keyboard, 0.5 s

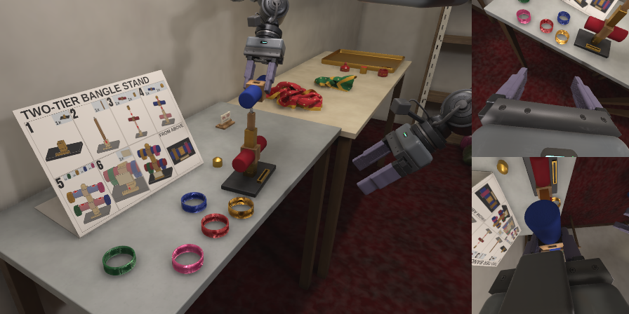R 57 270 889, -20 82 -53, 94 0 -35, 44. L 263 370 625, -71 69 13, 19 2 98, 88. Base. Camera 532, 0 47 88, 100 -1 0

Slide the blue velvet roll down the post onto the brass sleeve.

R> a8 f8 s15 k1 e3 x10
